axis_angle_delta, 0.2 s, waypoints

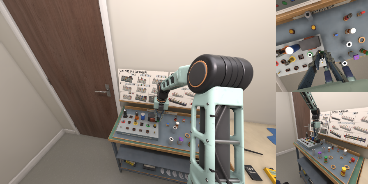R 522 84 145, 0 0 -100, 0 -100 0, 19. Base. Camera 7 151 714, 82 15 -55, 18 -98 0

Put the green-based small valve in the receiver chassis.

position: -0.8 4.9 -0.3; rotation: 0.98 -0.10 0.15 0.2; gripper: 1.3
base: 0.0 0.0 0.0
